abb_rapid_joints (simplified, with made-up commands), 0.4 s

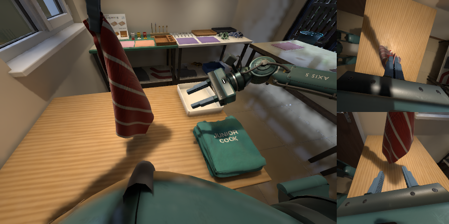R joints 93 74 -96 117 -38 45 -81, 414 -153 1047, 12 87 -47, 97 0 26, 50. L joints 141 6 -117 65 130 -110 -42, 458 90 1258, 3 31 -95, 100 2 4, 2. Torso joints 387. Base. Head -10 46. Camera 108 -14 1316, 68 -12 -72, -17 -99 0
T_ROB_R: MoveAbsJ [92.9,74.2,-96.5,116.6,-38.2,44.8,-81.4], v10, fine, tool0;
T_ROB_R: g_MoveTo 50.0;
T_ROB_L: MoveAbsJ [141.4,5.7,-117.5,64.6,129.5,-110.0,-42.2], v10, fine, tool0;
T_ROB_L: g_MoveTo 2.0;
Set_torso [386.9];
Set_base [0.0,0.0,0.0];
Set_head [-9.9,46.1];

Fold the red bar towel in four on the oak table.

T_ROB_L: MoveAbsJ [141.6,6.9,-119.3,63.5,137.0,-109.0,-27.8], v30, fine, tool0;
T_ROB_L: g_MoveTo 0.9;
Set_base [0.0,-0.1,0.0];
